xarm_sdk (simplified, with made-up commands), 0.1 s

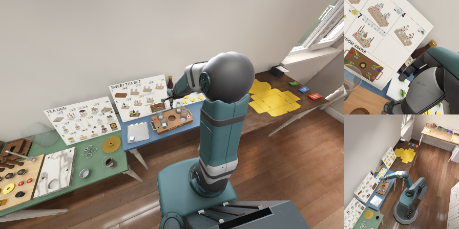R 561 40 208, 5 4 -100, 100 0 5, 29, tips 15 17 125, 15 77 126, 7 43 74. Base. Head -13 53. Camera 12 156 798, 59 -14 -80, -23 -97 0
arm.set_servo_cartesian([561.4, 39.9, 208.0, 177.1, -2.2, 89.9])
arm.set_gripper_position(253)
arm.move_thumb(14.8, 16.7, 124.8)
arm.move_index(15.3, 77.1, 125.5)
arm.move_middle(6.5, 43.4, 74.1)
base.move(0.0, 0.0, 0.0)
head.move(-13.3, 52.7)

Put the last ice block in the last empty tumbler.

arm.set_servo_cartesian([536.5, 105.3, 198.0, 176.6, 3.3, 104.9])
arm.set_gripper_position(255)
arm.move_thumb(14.9, 16.4, 124.8)
arm.move_index(15.3, 77.2, 125.5)
arm.move_middle(6.5, 43.4, 74.2)
